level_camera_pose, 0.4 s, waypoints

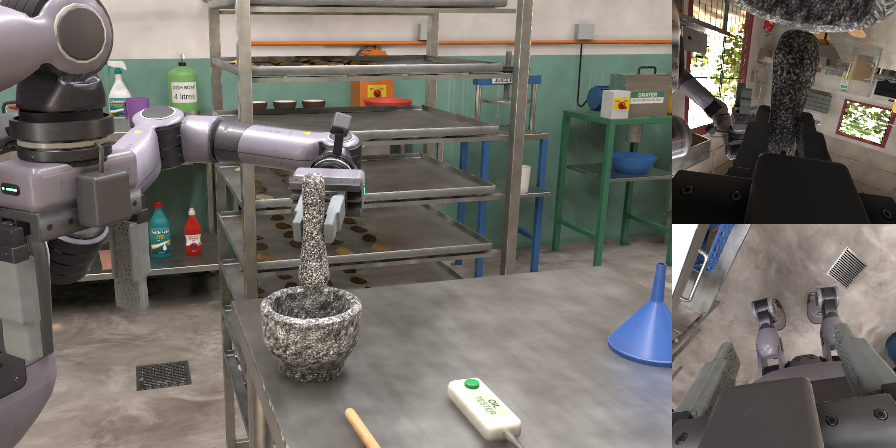R -194 214 520, 0 100 0, -49 0 -87, 94. L -26 245 878, -16 27 -95, 99 0 -17, 28. Camera 436, 0 26 96, 100 0 0
R452554380500600500451500413094 L493561469484527405599500483028

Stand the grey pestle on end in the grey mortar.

L493568470484526405599500483001
